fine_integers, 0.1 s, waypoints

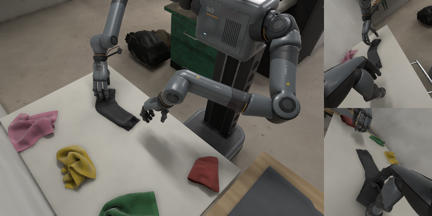R 543 -324 169, 5 6 -100, 72 69 8, 86, tips 17 -5 123, 28 98 125, 6 98 125, -17 98 121. L 520 8 215, -2 9 -100, -27 96 10, 34, tips 17 -22 124, 26 -73 125, 6 -72 124, -15 -73 121. Base. Camera 941 459 953, -47 -47 -74, -71 71 0
54292,-32393,16946,12190,28647,1202,8635,1660,-488,12348,2827,9801,12473,560,9793,12476,-1714,9771,12140,51952,849,21510,4294,-30968,-1484,3449,1688,-2151,12362,2588,-7274,12462,560,-7227,12443,-1489,-7283,12144,0,0,0

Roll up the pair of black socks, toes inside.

54476,-32505,14398,12167,28807,778,8921,1674,-497,12352,2812,9849,12476,560,9818,12474,-1703,9794,12136,51945,866,21510,4377,-30962,-1358,3441,1679,-2176,12360,2597,-7266,12465,560,-7219,12446,-1505,-7359,12147,0,0,0
